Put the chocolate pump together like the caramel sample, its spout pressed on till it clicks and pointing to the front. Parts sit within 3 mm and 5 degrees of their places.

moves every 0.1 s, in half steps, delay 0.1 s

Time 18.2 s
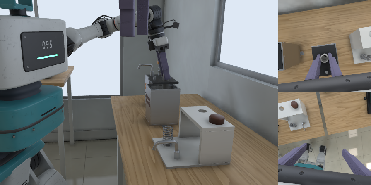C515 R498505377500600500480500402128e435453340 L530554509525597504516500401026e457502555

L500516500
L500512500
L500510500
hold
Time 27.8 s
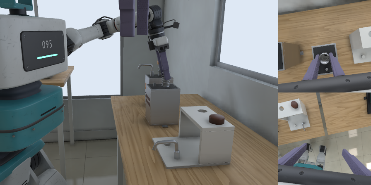C515 R498505377500600500480500402128e435452340 L530552509525597504516500401034e458503555

hold
hold
hold
L500496500
L500480500
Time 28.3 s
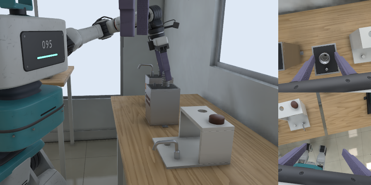C515 R498505377500600500480500402128e435452340 L530552509525597504516500401070e457503555

L503462496e504476493
L511450476e518460481
L519450449
L528468424
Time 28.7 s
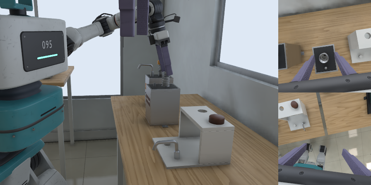C515 R498505377500600500480500402128e435453340 L531545507526597504516500401070e459498553

L535488409
L539498402
L539502400e558460430
L539502402e554464426
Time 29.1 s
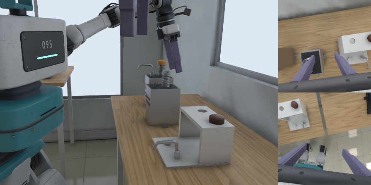C515 R498505377500600500480500402128e435452340 L538541488525597505516501401070e472488541

L537500402e551472423
L537502402e549480420
L539506402e546488418
L539510404e543494413
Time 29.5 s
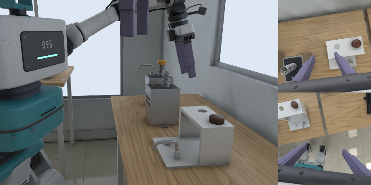C515 R498505377500600500480500402128e435452340 L546541466525597505516501401070e483481523

L537512403e539500410
L537518403e535508409
L538526406e530514408
L535538413
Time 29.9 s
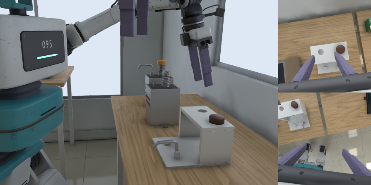C515 R498505377500600500480500402128e435452340 L554544445525597505516500401070e492481502

L530548425
L520552453
L510550480
L505534495
